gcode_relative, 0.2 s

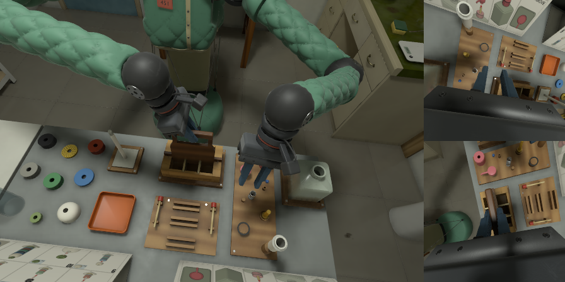R 767 141 980, 1 42 -91, 100 -4 0, 13. L 879 290 970, 37 -18 -91, -4 -98 17, 28. Base. Camera 1087 185 1485, -52 1 -86, -7 100 5

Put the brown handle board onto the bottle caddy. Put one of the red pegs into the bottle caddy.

T1 G91 G1 X-0.1 Y0.1 Z-9.0 A0.0 B0.0 C0.0 S0.0
